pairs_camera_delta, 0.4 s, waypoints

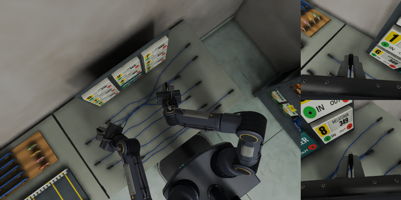R 79 -70 1165, -6 -61 79, 99 -10 0, 11. L -224 138 1045, -64 -19 75, 39 -91 10, 11. Base. Camera 1260, -2 -12 -99

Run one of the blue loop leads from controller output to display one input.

R: position x=-56 y=+21 z=+4 rotation rx=-0.4 ry=-2.8 rz=-21.7 grip=-11 | L: position x=+27 y=-39 z=+8 rotation rx=+0.2 ry=+2.8 rz=+21.9 grip=-11 | base forward=+0 left=+0 turn_left=+0.0
